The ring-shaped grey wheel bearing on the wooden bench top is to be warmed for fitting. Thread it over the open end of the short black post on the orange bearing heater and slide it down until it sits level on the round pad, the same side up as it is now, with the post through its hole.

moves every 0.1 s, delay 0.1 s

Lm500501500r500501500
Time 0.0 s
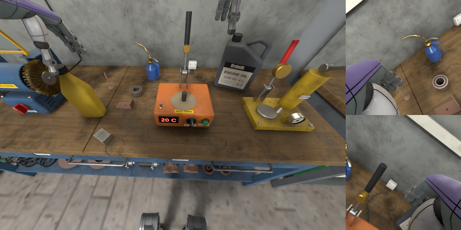C551 R531519337500600500505500600096t515488623i521606624m504606625r487607622e590501278 L429537328500600500495500400096t515512623i521394624m504394625r488393622e381530262

L503502504500499500500t500494501i500506501m500506500r500506500
L506505510500497500500t500489501i500511501m500511500r500511500
L512511520500492500500t500489503i500507502m500505500r500506500
L518517530500488500500t500497500i500501500r500501500
L523522536500484500500t500499500i500501500m500501500r500502500
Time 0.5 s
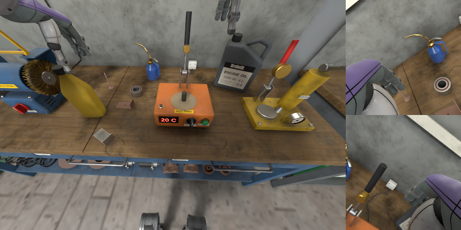C551 R531519337500600500505500600096t515488623i521606624m504606625r487607622e590501278 L433540334500600500502500400085t515502625i521403626m504402625r488402622e383532267

L524525537500482500500t500488500i500508500m500505500r500503500
L523527536501481500500t500501499i500500499m500503500r500502500
L521530535501480501500t500496500i500501500m500502500r500501500
L520533533501480501500t500505499i500498499r500501500
L520535532500480500500e533510524
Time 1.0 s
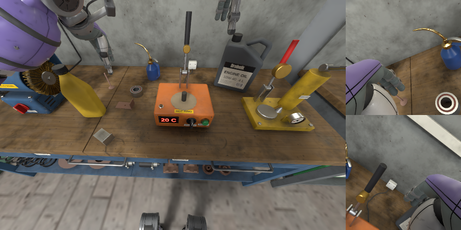C551 R531519337500600500505500600096t515488623i521606624m504606625r487607622e590501278 L444554352500600500534500406078t515498625i521405626m504405625r488404622e398537284

L519539530500481500500
L517543528501482500500
L513543522501487500500t500501500
L509540515
L505533509
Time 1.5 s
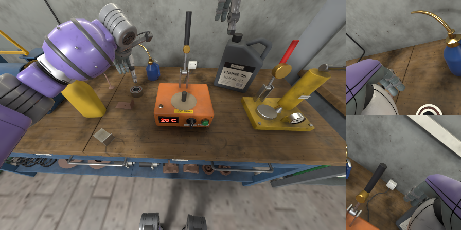C551 R531519337500600500505500600096t515488623i521606624m504606625r487607622e590501278 L453574365500600499559499420081t515501624i521406625m504405625r488405622e415544293

L502523504
L501513501
hold
L500501500
hold
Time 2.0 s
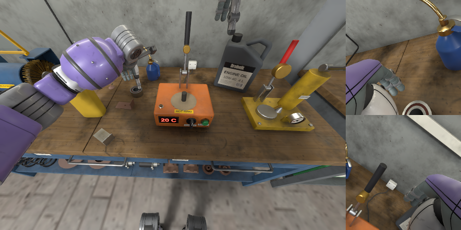C551 R531519337500600500505500600096t515488623i521606624m504606625r487607622e590501278 L454583367500600500559500420081t515501624i521406625m504405625r488405622e417549293

L500500500500499500500
L500504501
L499511503e500501500
L499520504500500501500
L499527502
L500528500
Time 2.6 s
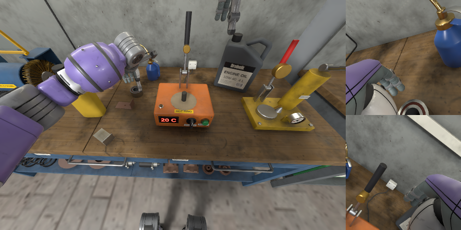C551 R531519337500600500505500600096t515488623i521606624m504606625r487607622e590501278 L454588368500600500560500420081t515501624i521406625m504405625r488405622e417550293

L500522500
L500513500
hold
hold
hold
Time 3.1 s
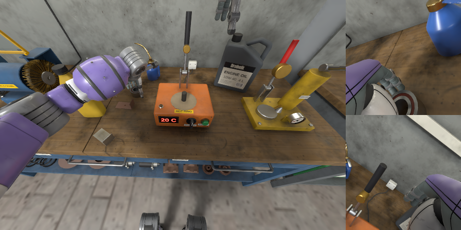C551 R531519337500600500505500600096t515488623i521606624m504606625r487607622e590501278 L454596368499600500560500420081t515501624i521406625m504405625r488405622e418555292

Lt500496500i500505500m500503500r500503500
Lt500491500i500511500m500509500r500509500
Lt500488500i500514500m500512500r500512500
Lt500488500i500513500m500512500r500512500
Lt500489500i500501500m500512500r500512500
Lt500499500i500502500m500499500r500505500
Lt501486499i500508500m500501499
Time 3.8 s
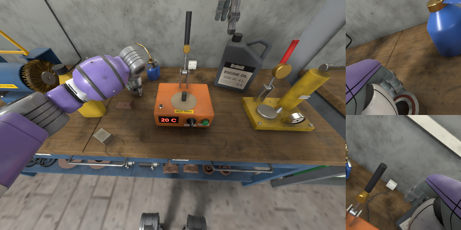C551 R531519337500600500505500600096t515488623i521606624m504606625r487607622e590501278 L454596368499600500560500420056t515490624i521418625m504418626r488419622e418554292

Lt501473495i499515498m500505498
L500498500t502468494i499518498m500509498
L500490500t502467492i499521496m500512498
L500479501i499522496m501513498r500504500
L500465501t502468492
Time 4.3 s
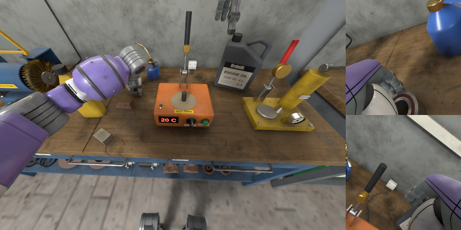C551 R531519337500600500505500600096t515488623i521606624m504606625r487607622e590501278 L454595368499600500560500420053t515486624i521418625m504417625r488421622e418554292

L500456500r500504500e498479506
L500460500e499480506
L500472500r500505499e500488503
L501485500e501494502
Le501497501
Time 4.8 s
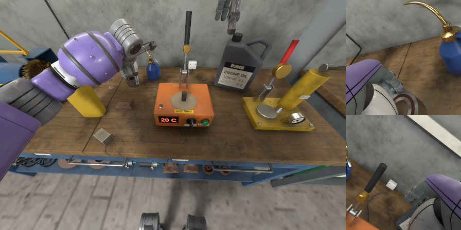C551 R531519337500600500505500600096t515488623i521606624m504606625r487607622e590501278 L454579368500600500560500420053t516486625i521419625m504418625r488425622e418547294

hold
hold
L501491498
L504483495500501500500
L511473486501507500500t500467492
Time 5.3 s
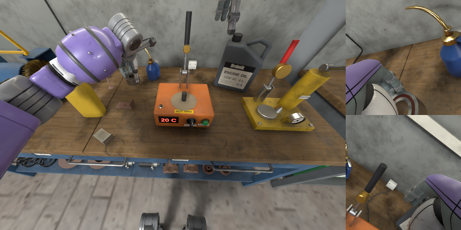C551 R531519337500600500505500600096t515488623i521606624m504606625r487607622e590501278 L454576368500600500560500420053t516487625i521419625m504418625r487426621e418546294

L518471477500513500500
L524473471500517500500e490491497
L528478471500519500500
L529482471499520500500
L529486473499519500500
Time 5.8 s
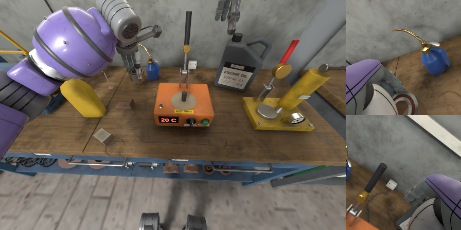C551 R531519337500600500505500600096t515488623i521606624m504606625r487607622e590501278 L465564355500600501537501407053t516487625i521419625m504418625r487426621e415542294

L530488475499519500500
L531490476499520500500
L532490478500520500500
L533492478500520500500e507497504
L535493479500520499500e510497505
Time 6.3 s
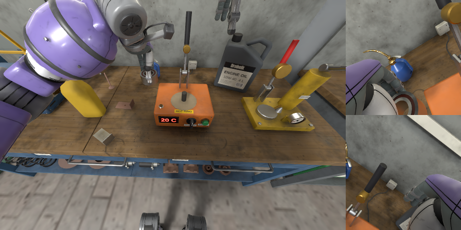C551 R531519337500600500505500600096t515488623i521606624m504606625r487607622e590501278 L480558343499600501503501400053t516487625i521419625m504418625r487426621e416542294

L537494481499519499500e514498507
L540495483499519500500e519499509
L543497485500519500500e522499509
L541499489500516500500t499467491e523500508
L537502492500513500500e523501507
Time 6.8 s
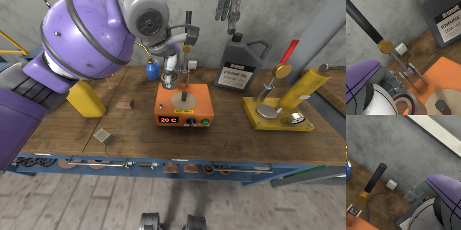C551 R531519337500600500505500600096t515488623i521606624m504606625r487607622e590501278 L501557334500600500469500405053t516487625i521419625m504418625r487426621e424541298

L527505495500507500500e517502505
L518506497
L507503499
hold
hold
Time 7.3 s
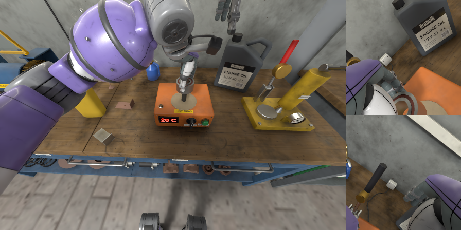C551 R531519337500600500505500600096t515488623i521606624m504606625r487607622e590501278 L511559332500600500461500408053t514487624i521420625m504418625r487426621e433542300

L501506500
L501514499
L501522499
L500524500
L500523500
L500517500
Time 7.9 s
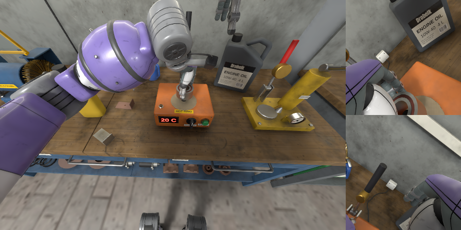C551 R531519337500600500505500600096t515488623i521606624m504606625r487607622e590501278 L511568332500600500462500408053t514487624i521420625m504418625r487426621e432547299

L500512499t502466492
L500508499
L500504500
hold
hold
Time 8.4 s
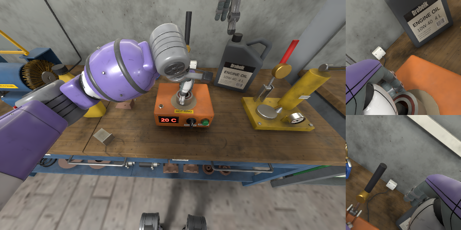C551 R531519337500600500505500600096t515488623i521606624m504606625r487607622e590501278 L511574332500600501461501408053t515487624i521420625m504418625r487426621e431551298

L499503500t501475495i500515498m500509498r501502500
Lt500491500i500505500m500503500r500501500
Lt500501500i500499500m500499500r500499500
Lt500501500i499499500m500499500r500499500
Lt500501500i500498500m500498500r500498500
Lt500502500i500498500m500498500r500497500
Lt500506500i500494500m500494500r500492500
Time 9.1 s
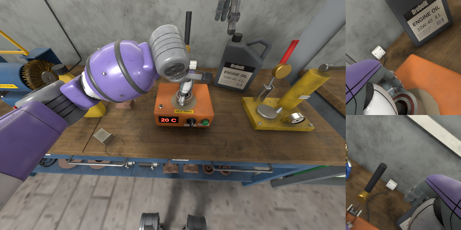C551 R531519337500600500505500600096t515488623i521606624m504606625r487607622e590501278 L511574332500600501461500408058t515490624i521417625m504416625r487424621e431551298

Lt500510500i500490500m500490500r500485500
Lt500509500i500490500m500490500r500485500
Li500495500m500495500
Lm500499500
Lt501500500
